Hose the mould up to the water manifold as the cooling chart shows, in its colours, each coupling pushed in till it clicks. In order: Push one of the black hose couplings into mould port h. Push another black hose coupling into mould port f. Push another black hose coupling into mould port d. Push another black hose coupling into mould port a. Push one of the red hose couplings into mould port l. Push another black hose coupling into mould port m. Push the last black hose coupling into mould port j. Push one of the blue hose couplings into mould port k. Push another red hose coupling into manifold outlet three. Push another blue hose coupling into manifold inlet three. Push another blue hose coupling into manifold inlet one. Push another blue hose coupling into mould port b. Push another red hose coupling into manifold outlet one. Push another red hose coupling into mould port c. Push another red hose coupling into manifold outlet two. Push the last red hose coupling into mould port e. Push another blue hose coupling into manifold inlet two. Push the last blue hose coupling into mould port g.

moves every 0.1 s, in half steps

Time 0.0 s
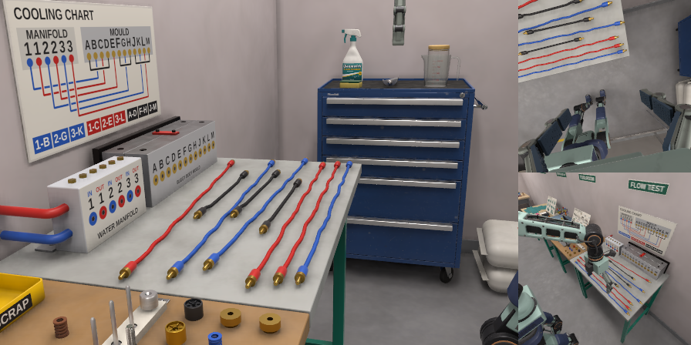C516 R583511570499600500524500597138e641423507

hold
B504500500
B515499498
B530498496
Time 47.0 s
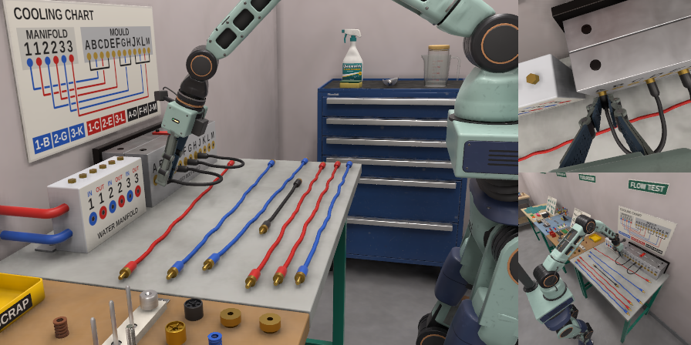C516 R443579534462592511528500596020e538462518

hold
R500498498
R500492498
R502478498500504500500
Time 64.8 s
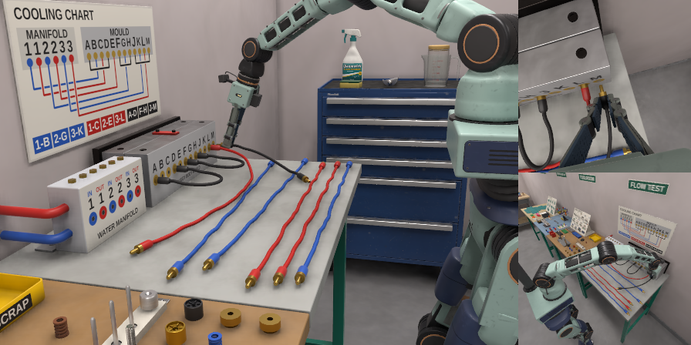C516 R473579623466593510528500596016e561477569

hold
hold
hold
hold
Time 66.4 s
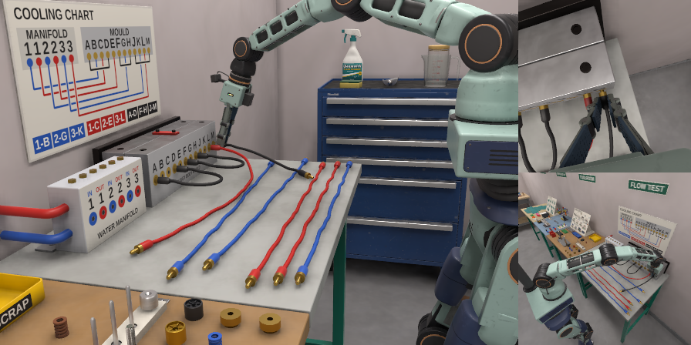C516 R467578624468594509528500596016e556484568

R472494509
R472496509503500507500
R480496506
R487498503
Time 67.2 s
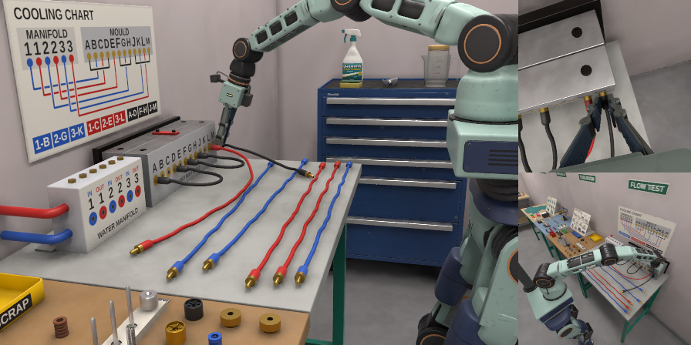C516 R466579624466594510528500596016e556484568

hold
hold
R504500499500500500510
R504500499500500500507
hold
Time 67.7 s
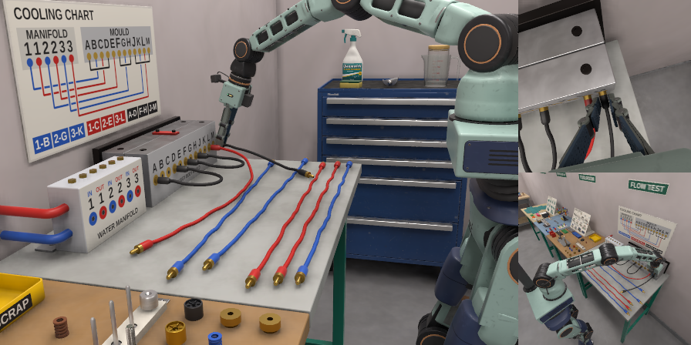C516 R467579624466593510528500596023e557483568

hold
R500494500498498498500
R502480498498494498500
R509464496500486500500
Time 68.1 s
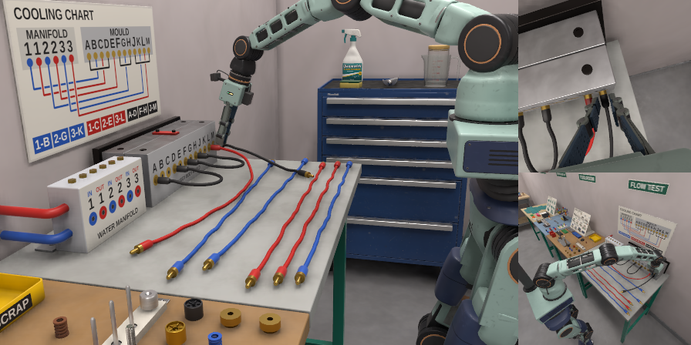C516 R467577624467594509526500597023e557483568

R518452491500478500500
R526456485500468500500
R535474477498458498500
R541488470498450498500
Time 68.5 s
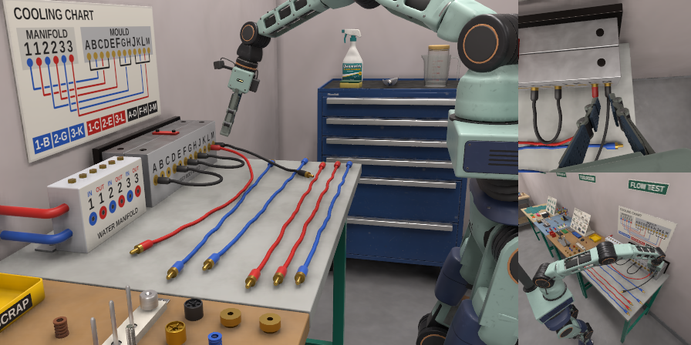C516 R473568621466594501503499600023e564476570

R543498468498446498500
R543500468498446498500
R546502466499448496500
R546500466500448498500
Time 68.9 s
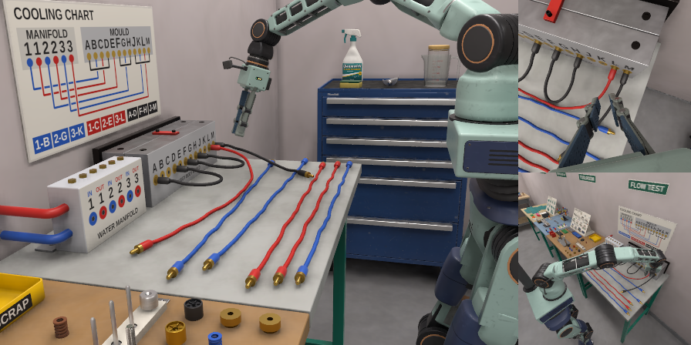C516 R483568614470595488463500593023e571473574

R546500466500448498500
R545500468500448498500
R544500466498446498500
R546502466501446496500
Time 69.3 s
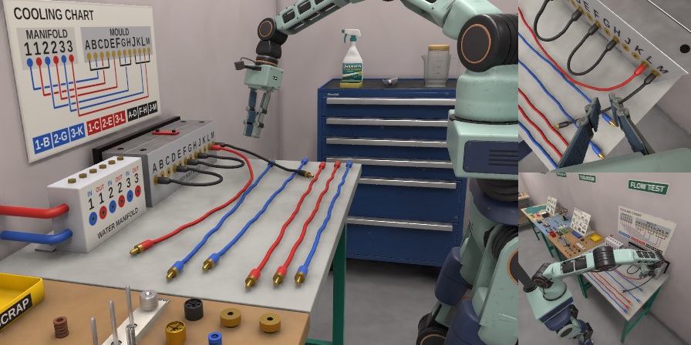C516 R491568607476595480433499574023e577472576

R545502468501448496500
R545500468500448498500
R545500468500446498500e521496506
R545500468500446498500
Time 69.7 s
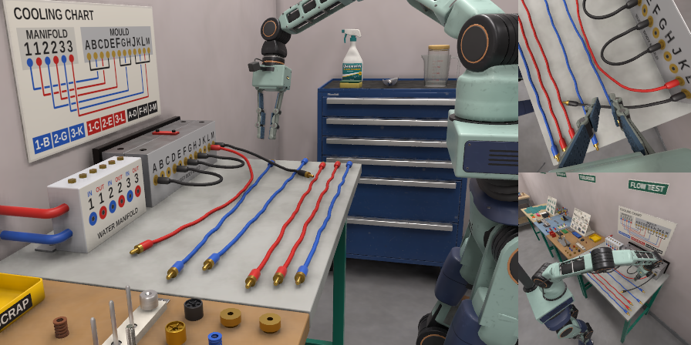C516 R503568599489596473407500536023e581470577

R545500468500448498500
R545500468502448500500
R545502468502448500500
R545506468502448498500
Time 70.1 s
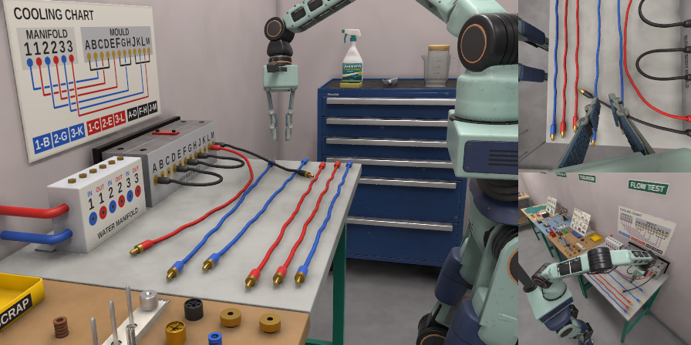C516 R512568593499596473400499501023e585466577

R543512468500448498500
R543518468500448500500
R543526470502450500500
R538526473502454500500
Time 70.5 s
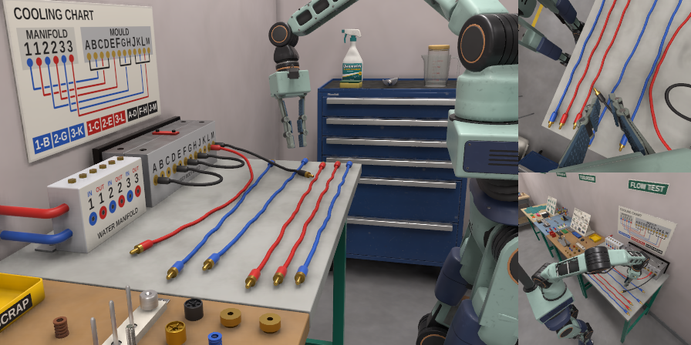C516 R523573585511597477409500458023e588463576

R531522478500462500500
R526518483500470500500
R519514488500480500500
R510508492500488500500
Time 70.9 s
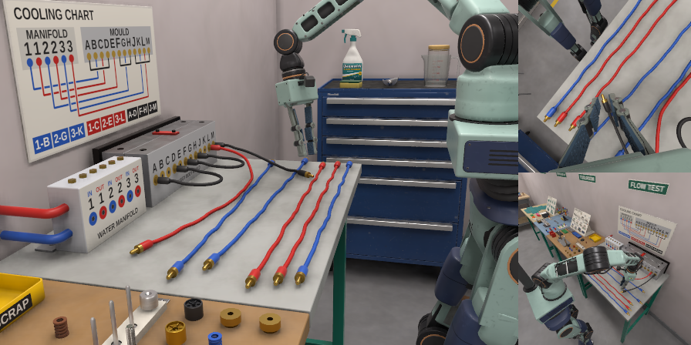C516 R529577581515597481422500438023e590463576

R505502497
hold
hold
hold
hold
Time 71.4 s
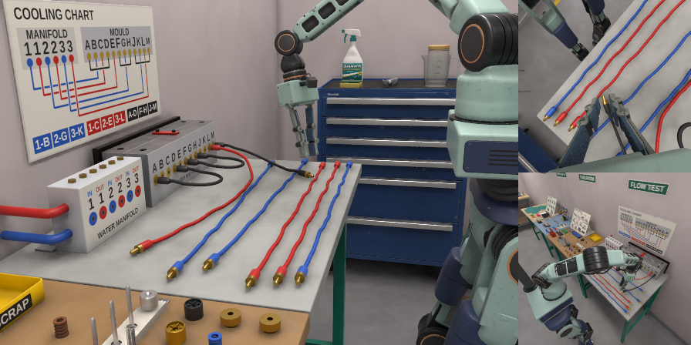C516 R529577581516597481423500436023e590462576

R497512505498498498500
R491524513495494495500
R485536522493492494500
R487544526491490492500
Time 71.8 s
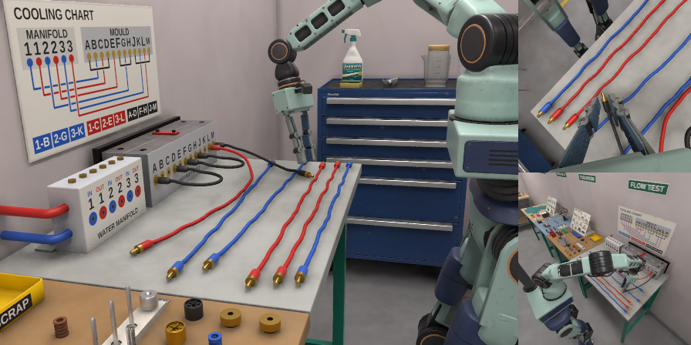C516 R527583584520595478426500432023e586469579

R490548520493492493500
R491546513497494495500
R497534505
R500524502
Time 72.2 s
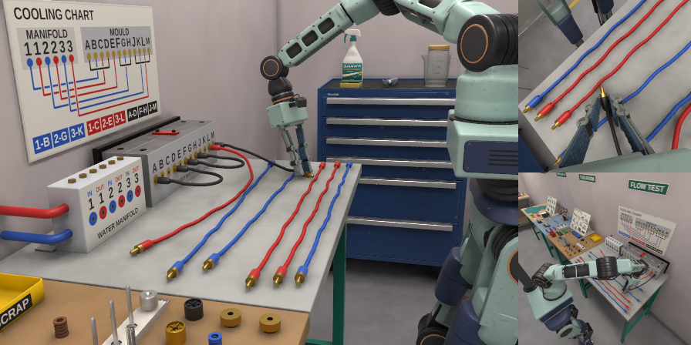C516 R525592586524594476429500429023e580480581

R500512502
R500506500500500500500
hold
hold
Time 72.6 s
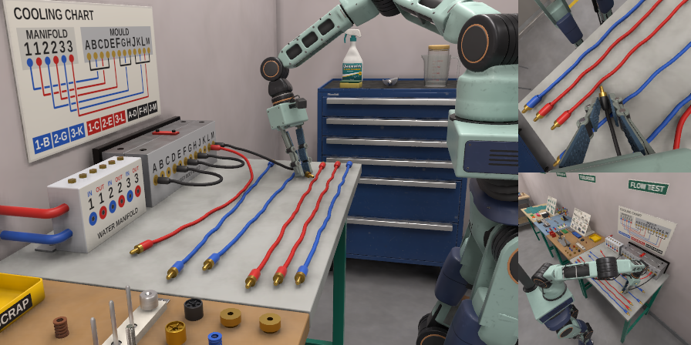C516 R525592586524594476429500429023e579480581

R500504500
R500502500500500500490
R500502500500500500490
R500502500500500500490
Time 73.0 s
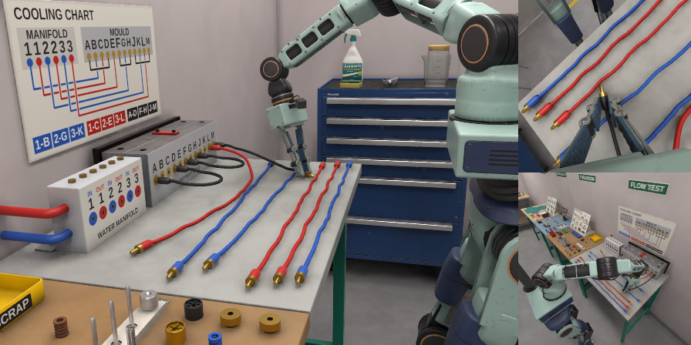C516 R525592586524594476429500429017e579480581

R502502500500500500483
hold
hold
hold
hold
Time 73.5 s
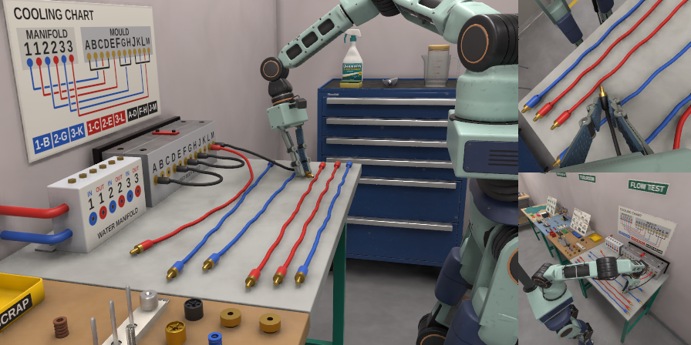C516 R525592586524594476429500429016e579480581

R500486500500506500500
R500468500500514500500e516484501
R498444500500522500500
R493430494500528500500
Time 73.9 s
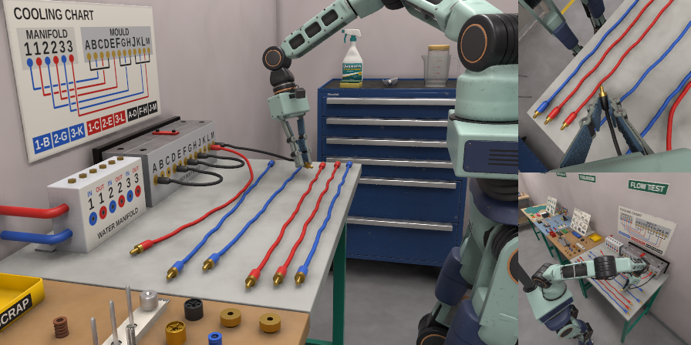C516 R525583586521594473421500439016e582476581

R480432486498538500500
R466442475498548500500
R453456468498552500500
R448468465498554500500
